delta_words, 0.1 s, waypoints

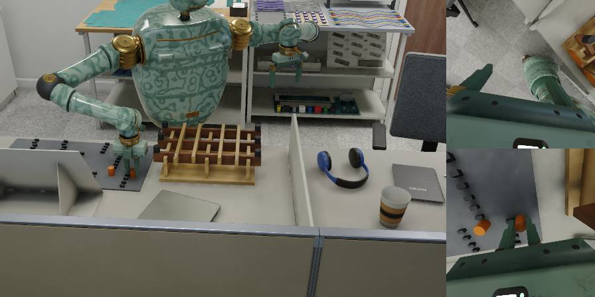R -313 972 1428, -1 100 1, 99 1 -10, 21. L 253 774 1772, 0 100 0, -89 0 -45, 110. Base. Camera 1007, 1 52 85, 100 -1 0

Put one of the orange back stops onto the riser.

R right 3 up 76 near 2 tipaway 0 close 21 L right 0 B500500500
